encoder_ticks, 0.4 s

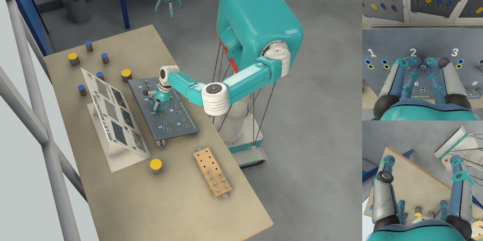R joints 58 101 -57 130 100 -80 -45, 322 -399 215, 0 0 -100, 0 100 0, 126, tips 0 -73 123, 72 0 123, 0 72 123, -72 0 123. L joints 86 43 -93 99 -111 68 45, 518 156 115, 34 6 -94, 77 -59 24, 14, tips 0 14 123, 13 0 123, 0 -13 123, -13 0 123. Torso joints 514. Base. Camera 625 998 1303, -14 -52 -84, -97 26 0
2706,3192,1397,3525,3182,1134,1533,126,0,-73,123,72,0,123,0,72,123,-72,0,123,3024,2543,989,3175,780,2818,2556,14,0,14,123,13,0,123,0,-13,123,-13,0,123,514,0,0,2048

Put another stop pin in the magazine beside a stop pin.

2706,3192,1397,3526,3182,1134,1533,126,0,-73,123,72,0,123,0,72,123,-72,0,123,3034,2552,994,3191,788,2827,2560,22,0,18,123,17,0,123,0,-18,123,-17,0,123,514,0,0,2048
